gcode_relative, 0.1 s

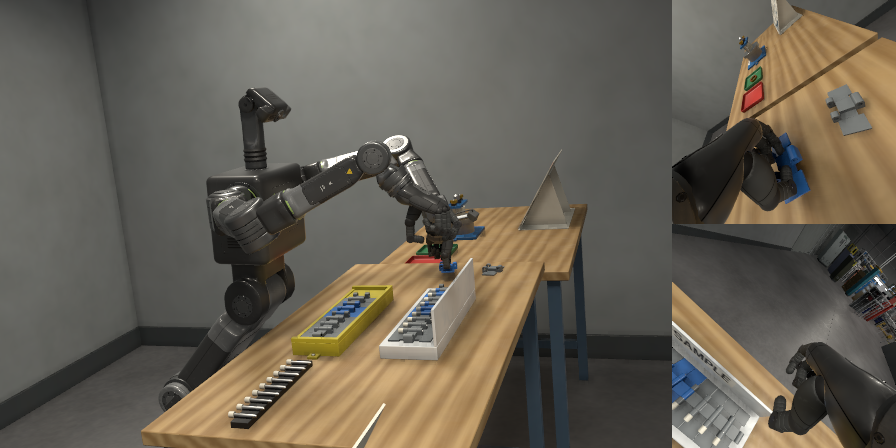R 602 -400 231, 0 0 -100, 99 17 0, 21, tips 17 22 106, 17 73 107, 6 44 74, -10 40 66, -22 39 60. L 489 182 25, 0 0 -100, 17 -99 0, 8, tips 18 -30 106, 18 -62 108, 6 -44 69, -10 -40 61, -21 -40 55. Base. Camera 991 -1916 580, -36 91 -18, 93 35 -11

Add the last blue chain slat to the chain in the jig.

T1 G91 G1 X-0.6 Y-0.2 Z0.2 A0.0 B0.0 C0.0 S21.7
T2 G91 G1 X-10.5 Y-18.5 Z10.0 A0.0 B0.0 C-6.5 S0.0
T2 M100 (middle) 0.0 0.0 -1.1
T2 M100 (ring) 0.0 0.0 -0.9
T2 M100 (little) -0.8 -0.6 -1.4
